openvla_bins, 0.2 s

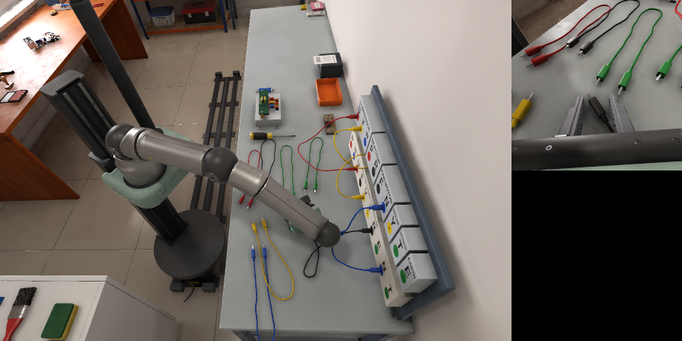R 125 142 1012, -36 -18 92, 86 -45 24, 33. Base. Camera 1710, -10 -61 -79

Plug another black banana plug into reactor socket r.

128 128 128 128 128 128 76 128 128 128
